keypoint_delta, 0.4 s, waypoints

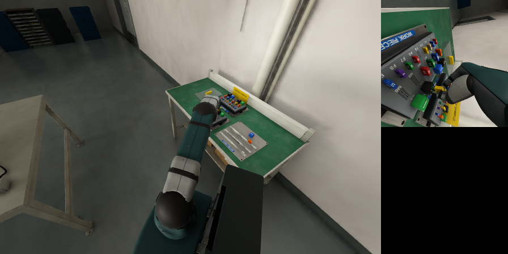R 228 706 890, 60 76 25, -38 0 92, 0, tips 15 37 125, 16 56 126, 7 44 63. Base. Head -68 46. Camera 1618, 0 72 69, 100 0 0

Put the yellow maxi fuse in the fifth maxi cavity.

R501500501t501509497i501490497m500500500 B438496571 E501500
